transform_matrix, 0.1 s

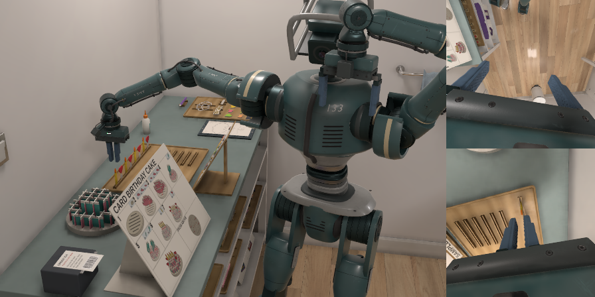R 161 -737 121, -1 0 -100, 31 -95 0, 13. L 314 161 540, 0 0 -100, 0 100 0, 110. Base. Camera 1517 576 1001, -77 -48 -42, -53 85 -1
right matrix: 0.951 0.310 -0.006 0.161 0.310 -0.951 -0.003 -0.737 -0.007 0.001 -1.000 0.121; gripper: 0.013
left matrix: -1.000 -0.001 0.001 0.314 -0.001 1.000 -0.002 0.161 -0.001 -0.002 -1.000 0.540; gripper: 0.110
base: 0.000 0.000 0.000

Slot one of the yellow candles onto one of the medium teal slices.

right matrix: 0.948 0.317 -0.007 0.159 0.317 -0.948 -0.004 -0.738 -0.008 0.002 -1.000 0.102
left matrix: -1.000 -0.001 0.001 0.314 -0.001 1.000 -0.001 0.161 -0.001 -0.001 -1.000 0.540
